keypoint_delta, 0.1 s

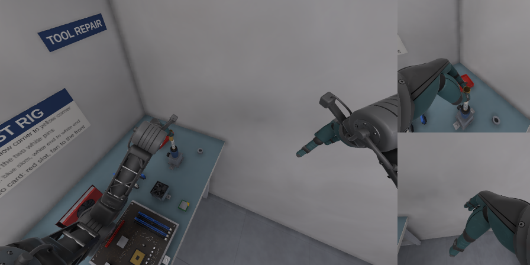R 315 365 283, -24 96 16, 78 9 61, 96, tips 15 -12 123, 21 106 124, 4 106 125, -13 107 122. L -121 501 448, 40 83 38, 70 0 -72, 5, tips 15 -32 124, 15 -61 126, 7 -44 67, -10 -41 59. Base. Camera 1527, 0 75 67, 100 0 0

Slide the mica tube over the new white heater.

R500500500 L500501498497500504503500496t501492498i501507498m500500500r500500500
